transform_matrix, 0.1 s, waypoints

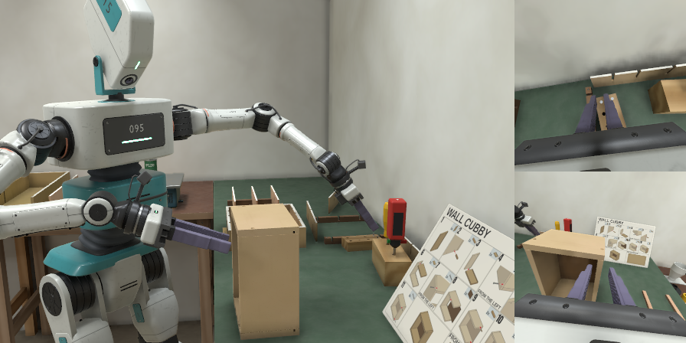R 565 -124 222, 66 67 -34, 71 -70 0, 40. L 551 618 67, 43 38 -82, 67 -74 0, 18. Base. Camera 1258 -880 577, -61 77 -20, 79 62 -2
right matrix: 0.237 0.714 0.658 0.565 0.244 -0.700 0.671 -0.124 0.940 0.002 -0.340 0.222; gripper: 0.040
left matrix: 0.609 0.668 0.428 0.551 0.550 -0.744 0.380 0.618 0.572 0.004 -0.820 0.067; gripper: 0.018
base: 0.000 0.000 0.000

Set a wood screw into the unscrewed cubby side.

right matrix: 0.245 0.715 0.655 0.565 0.239 -0.699 0.674 -0.124 0.940 -0.008 -0.342 0.222
left matrix: 0.618 0.656 0.434 0.553 0.539 -0.755 0.373 0.619 0.572 0.003 -0.820 0.062
base: 0.000 0.000 -0.001
